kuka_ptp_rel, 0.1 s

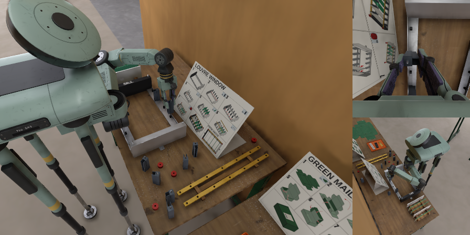R joints -85 99 61 133 57 95 34, 519 40 120, 0 -20 -98, -100 -1 0, 31. Torso joints 608. Base. Camera 167 -706 871, 32 61 -72, 89 -46 0

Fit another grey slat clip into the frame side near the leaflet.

PTP_REL {A1 -0.39, A2 -0.63, A3 0.86, A4 0.71, A5 0.92, A6 -0.36, A7 0.13}
GRIP(0.0)
